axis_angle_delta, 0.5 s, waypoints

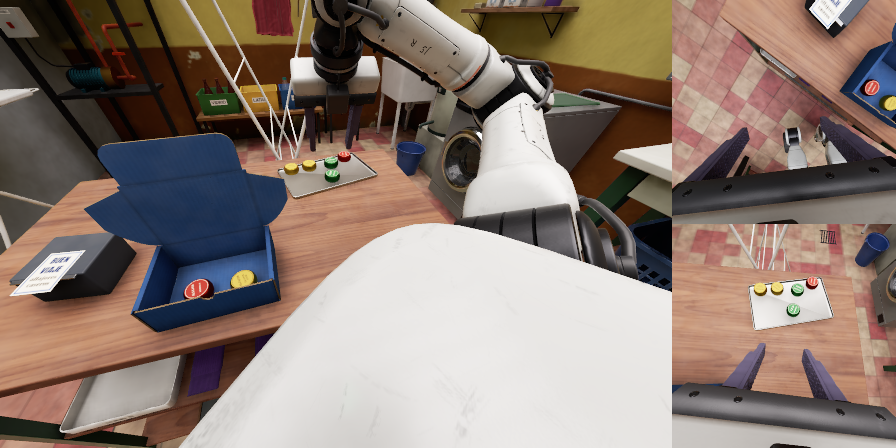R 379 -460 1014, 31 -36 -88, -76 -65 0, 66. L 441 155 1000, 0 0 -100, 0 -100 0, 128. Base. Head -57 43. Camera 115 -70 1214, 40 -61 -68, -84 -54 0

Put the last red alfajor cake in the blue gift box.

right position: 7.9 -17.1 -7.5; rotation: -0.53 -0.40 -0.75 3.0
left position: 0.0 0.0 0.0; rotation: 0.93 0.37 0.07 0.1
base: 0.0 0.0 0.0
